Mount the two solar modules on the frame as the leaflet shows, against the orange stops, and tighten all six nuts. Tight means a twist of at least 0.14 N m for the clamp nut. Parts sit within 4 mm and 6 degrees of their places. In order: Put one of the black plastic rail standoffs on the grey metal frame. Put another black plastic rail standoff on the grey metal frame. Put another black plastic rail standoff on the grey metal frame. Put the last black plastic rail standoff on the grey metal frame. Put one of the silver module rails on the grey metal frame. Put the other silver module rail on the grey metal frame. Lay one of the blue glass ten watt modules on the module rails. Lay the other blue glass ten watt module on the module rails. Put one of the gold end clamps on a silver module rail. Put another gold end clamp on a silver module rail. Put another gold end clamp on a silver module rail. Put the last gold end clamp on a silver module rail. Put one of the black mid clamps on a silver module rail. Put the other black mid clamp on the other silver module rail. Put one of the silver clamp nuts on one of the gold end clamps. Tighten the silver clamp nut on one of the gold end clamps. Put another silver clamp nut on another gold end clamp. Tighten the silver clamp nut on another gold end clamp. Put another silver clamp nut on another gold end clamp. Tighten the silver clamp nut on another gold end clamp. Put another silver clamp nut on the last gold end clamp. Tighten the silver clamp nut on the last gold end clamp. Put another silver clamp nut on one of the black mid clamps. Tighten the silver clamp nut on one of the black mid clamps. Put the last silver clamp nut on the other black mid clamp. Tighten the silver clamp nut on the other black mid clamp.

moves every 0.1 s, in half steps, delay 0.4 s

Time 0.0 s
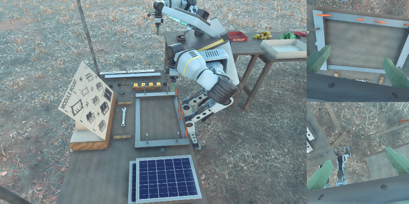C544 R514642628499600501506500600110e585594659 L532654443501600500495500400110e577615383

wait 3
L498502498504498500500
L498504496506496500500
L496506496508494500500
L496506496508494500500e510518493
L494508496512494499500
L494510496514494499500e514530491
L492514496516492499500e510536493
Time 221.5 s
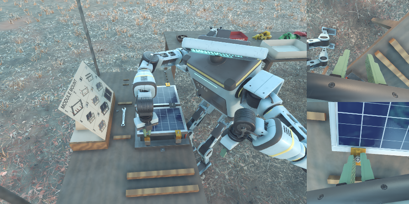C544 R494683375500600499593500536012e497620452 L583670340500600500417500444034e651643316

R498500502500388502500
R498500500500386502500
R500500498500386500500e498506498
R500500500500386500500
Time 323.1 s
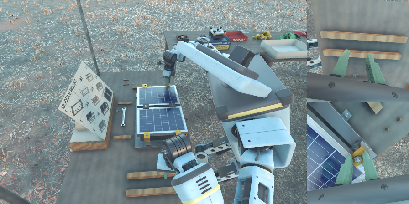C544 R529684487498600500545501590021e592631533 L521670314500600500401500510034e558641251

R488472531500482500500
R479488551500470500500
R478502561500464500500
R478508563500464500500
R481512559500464500500
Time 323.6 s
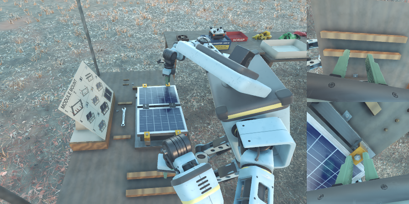C544 R529680488498600500543501590027e592630533 L521670314500600500401500510034e558641251

R485514557500462500500
R487516559502462500500
R488518565502464500500
R490520569500464500500
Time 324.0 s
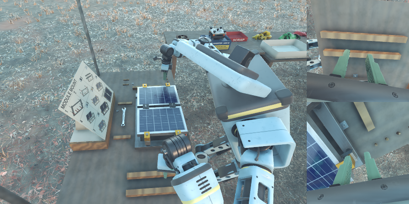C544 R524679500498600499520501598027e595631533 L521670314500600500401500510034e558641251

R492520571500462500500
R494520568502462500500
R496520566502462502500
R500520566500462502500
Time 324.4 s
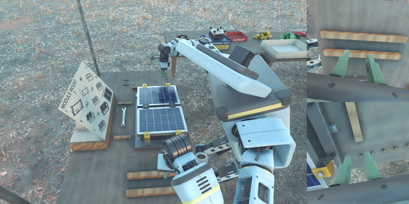C544 R521682513499600499493501600027e596632533 L521670314500600500401500510034e558641251

R502518566500464500500
R504518564502464500500e500498502
R506518562502462500500e502496500
R510516564500462500500
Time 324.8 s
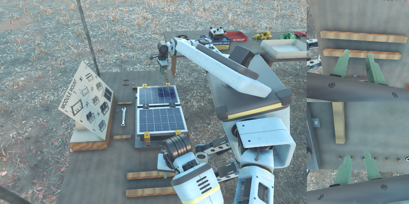C544 R520686528499600499465500594027e597633534 L521670314500600500401500510034e558641251

R512518563500462500500
R514520565502462502500
R516518565502462502500
R520518565500462500500
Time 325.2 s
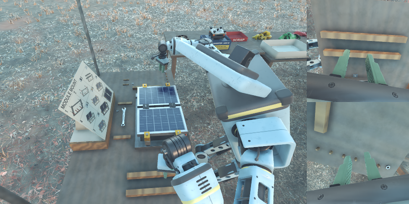C544 R521690542499600499441500581027e597634534 L521670314500600500401500510034e558641251

R522518565500462500500
R522520565502462500500
R522520561502466500500
R515524543500476500500
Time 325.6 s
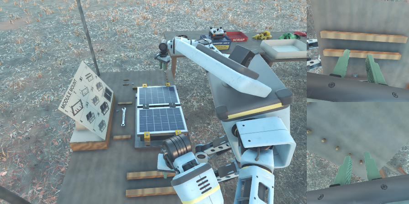C544 R524695556499600499421500561027e597634534 L521670314500600500401500510034e558641251

R507526524500488500500
R502516508502496500500
hold
R500500500
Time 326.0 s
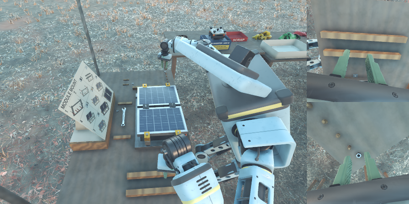C544 R528699570499600499408500538027e596636533 L521670314500600500401500510034e558641251

hold
hold
hold
R504518498
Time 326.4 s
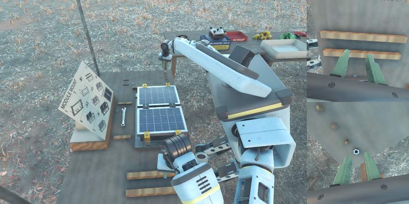C544 R529702573499600500406500533027e595637533 L521670314500600500401500510034e558641251

R506536500
R506540500
R502534500
R502526500
R502520500
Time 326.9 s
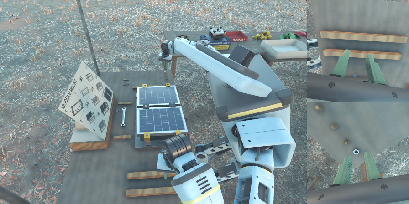C544 R529703573499600500406499533027e595637533 L521670314500600500401500510034e558641251

R500510500
R500504500
hold
R500500500500502500473
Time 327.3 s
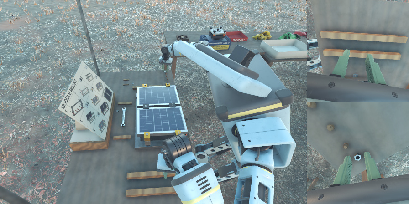C544 R530711573500600500406500533027e594639533 L521670314500600500401500510034e558641251

hold
hold
hold
hold
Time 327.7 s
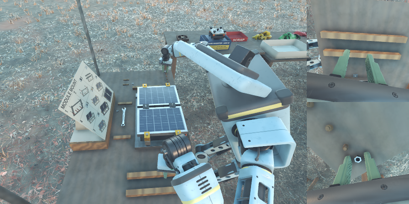C544 R530713573499600500406499533027e594639533 L521670314500600500401500510034e558641251

hold
R500472500e506486502
R500446496498498500500
R496432472498490500500
R493434442500480500500
R489448416500472500500
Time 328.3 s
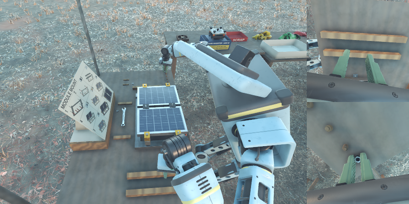C544 R530712573499600500406499534012e594639533 L521670314500600500401500510034e558641251

R488462401500466500500
R488470393500462500500
R488472391498462500500
R488472391498464498500
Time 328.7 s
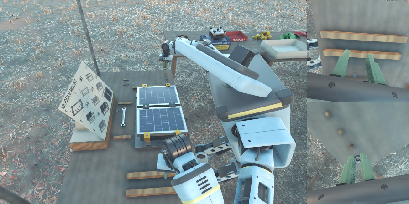C544 R530700567499600500404499527012e599635534 L521670314500600500401500510034e558641251

R488472391498464498500
R488472391498462500500
R490470390498462500500
R494470390498462500500e470488498
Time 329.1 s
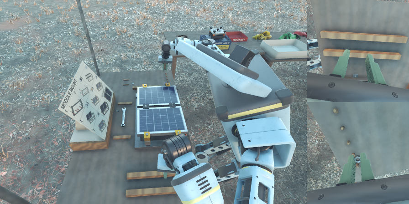C544 R527692545499600500400499500012e604635534 L521670314500600500401500510034e558641251

R496470390498464498500e464484496
R494472390498466500500e456484495
R496476392500466500500e449486491
R498478396500466500500e447486489
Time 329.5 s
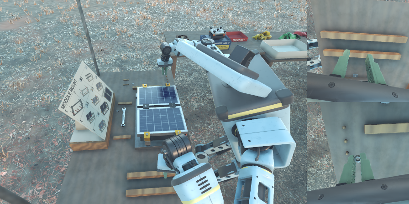C544 R525686521499600500404499473012e601634534 L521670314500600500401500510034e558641251

R500482398500464500500e445486485
R500488404498462500500e445486483
R502494406498462500500
R504496400498464500500
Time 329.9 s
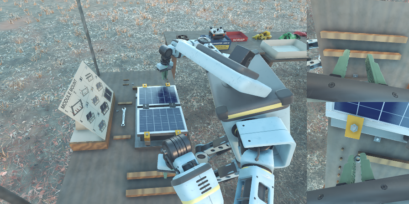C544 R523680498499600500414499449012e592631533 L521670314500600500401500510034e558641251

R508496393500464498500
R510496389500464500500e419484459
R509496387498464500500e419480451
R510496389498464500500e418482443
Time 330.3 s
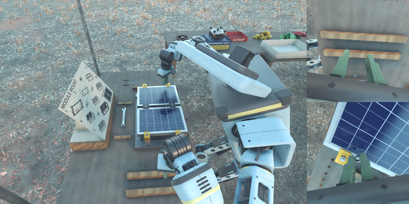C544 R524677477499600500432499427012e580628529 L521670314500600500401500510034e558641251

R510496389498462500500e420484433
R510496389500462500500
R512494389500462500500
R516496389498462500500
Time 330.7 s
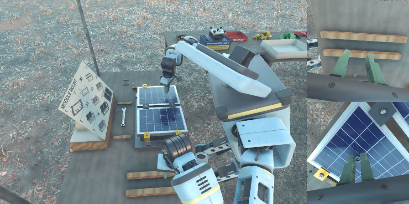C544 R525676453499600500453500412012e563625520 L521670314500600500401500510034e558641251

R518496391498462500500e436490408
R518496391498462500500e446482401
R520496389500462500500
R522496391500462500500
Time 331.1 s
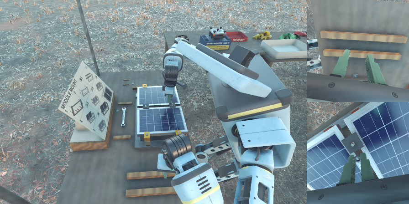C544 R528675429500600500480500402012e546622504 L521670314500600500401500510034e558641251

R520494391498462502500
R520496393498464500500
R518498401498466500500e484498401
R512510433498476500500e492500434
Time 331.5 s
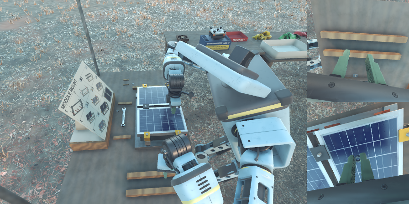C544 R532675405500600500509500400012e533619482 L521670314500600500401500510034e558641251

R506518468498488502500
R502516492
R500506500
hold
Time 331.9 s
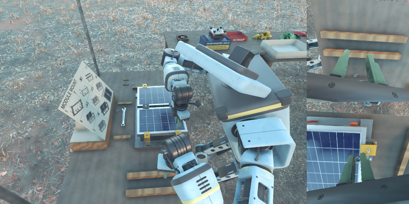C544 R536674382500600500535500406012e527619459 L521670314500600500401500510034e558641251

hold
hold
R498504500
R498508500
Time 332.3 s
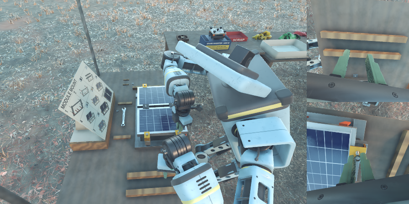C544 R537676378499600499540500409012e527620455 L521670314500600500401500510034e558641251

R498512500
R498512500502502498500
R498512500
R498510500
R500510500
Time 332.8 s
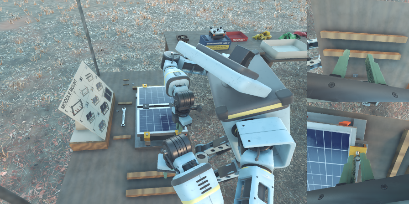C544 R536677378499600499540500408012e527620455 L521670314500600500401500510034e558641251

R500510500
R500512500
R500512500
R500510500
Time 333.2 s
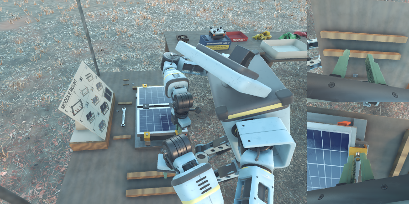C544 R536680378500600500539500408012e527622454 L521670314500600500401500510034e558641251

R500510500
R500506500
hold
hold
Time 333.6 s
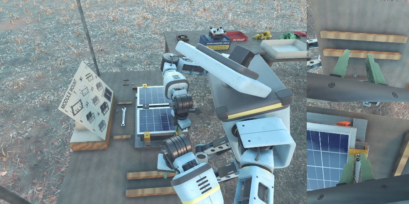C544 R536682378500600500539500408012e526623454 L521670314500600500401500510034e558641251

R500500500
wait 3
R500502500500542500500
R500504500500586500500
R500504500500602500500e502488498
R500504500500604500500
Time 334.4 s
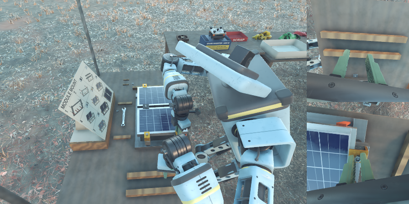C544 R536683378500600500539500408012e526624454 L521670314500600500401500510034e558641251

R500506500500604500500
R500506500500604500500e502488498
R500506500502606500500
R500506500502604500500
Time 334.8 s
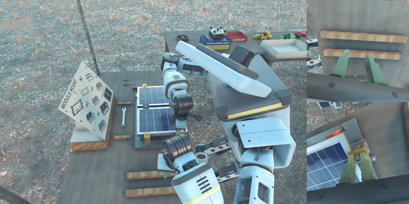C544 R536683378500600500482499402012e527622455 L521670314500600500401500510034e558641251

R500506500500604500500e502490500
R500506500500604500500
R500506500500606498500e504484496
R500506500500604498500
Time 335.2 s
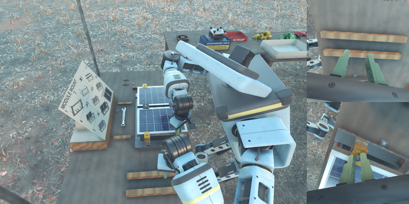C544 R536683378499600500418499442012e527620454 L521670314500600500401500510034e558641251

R500506500502604500500
R500506500502604500500e504484494
R500506500500604500500
R500506500500604500500
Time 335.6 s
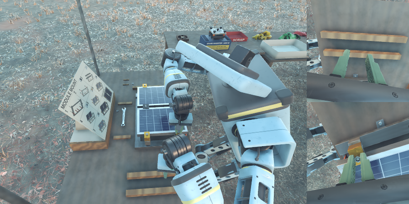C544 R536683378500600499401500515012e528617454 L521670314500600500401500510034e558641251

R500506500500604498500e506480496
R500506500500604498500
R500506500500604500500
R500506500502604500500
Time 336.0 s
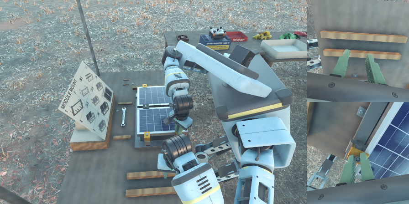C544 R536683378499600500439500579012e528613453 L521670314500600500401500510034e558641251

R500506500500604500500e508478492
R500506500500606500500
R500506500500606500500e510474491
R498506500500598498500
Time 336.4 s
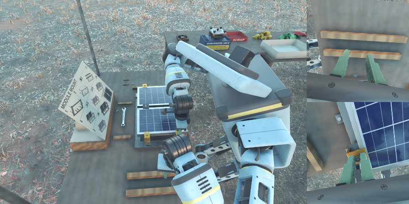C544 R536683378499600500510501599012e530609452 L521670314500600500401500510034e558641251

R498506500500562500500
hold
R498506500500504500500
hold
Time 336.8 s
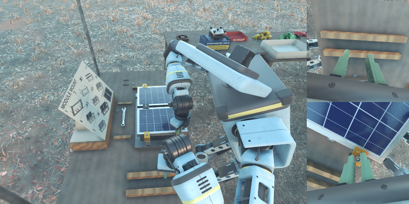C544 R536683378499600500577501564012e531604451 L521670314500600500401500510034e558641251

R500500500
hold
hold
hold
R500502500500454500510
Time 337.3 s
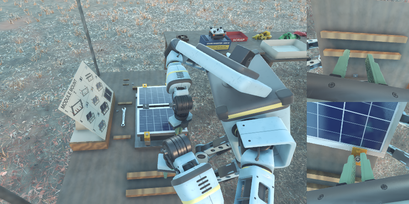C544 R536683378500600500587500549012e532602450 L521670314500600500401500510034e558641251

R500504500500408500509
R500504500500388500500e488530509
R498502500500386500500
R500500500500386500500e492522506
R500500500500388500500
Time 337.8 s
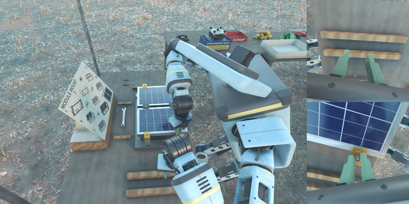C544 R536683378499600500580501560019e532603451 L521670314500600500401500510034e558641251

R500500500500386500500e494520504 L500500500
R500502500500388500500
R500500500500388500500
R500500500500388500500e496516502
